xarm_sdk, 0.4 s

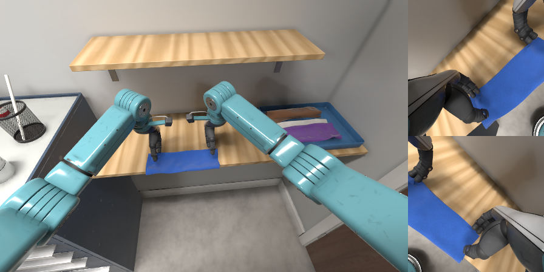R 551 -84 48, -43 0 -90, 90 -1 -43, 40, tips 15 19 125, 21 74 126, 4 74 125. L 546 111 48, -43 0 -91, -91 1 43, 40, tips 15 -19 125, 21 -74 126, 4 -74 125. Base. Camera 140 -9 563, 67 -8 -74, -12 -99 0
right.set_servo_cartesian([550.8, -83.6, 47.5, -154.6, -0.1, 89.6])
right.set_gripper_position(355)
right.move_thumb(15.2, 19.1, 124.8)
right.move_index(21.2, 74.2, 125.5)
right.move_middle(4.3, 74.1, 125.4)
left.set_servo_cartesian([546.0, 110.8, 47.5, 154.8, -0.1, -90.8])
left.set_gripper_position(353)
left.move_thumb(15.2, -19.4, 124.6)
left.move_index(21.0, -74.4, 125.6)
left.move_middle(4.4, -74.3, 125.3)
base.move(0.0, 0.0, 0.0)

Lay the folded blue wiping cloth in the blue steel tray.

right.set_servo_cartesian([540.9, -83.6, 66.8, -165.5, 0.0, 89.6])
right.set_gripper_position(356)
right.move_index(21.1, 74.7, 125.1)
right.move_middle(3.6, 74.8, 125.1)
left.set_servo_cartesian([542.3, 111.5, 66.7, 165.6, 0.0, -90.9])
left.set_gripper_position(356)
left.move_thumb(15.1, -19.5, 124.7)
left.move_index(20.9, -74.3, 125.6)
left.move_middle(4.3, -74.1, 125.5)
base.move(-0.1, -0.2, 0.0)
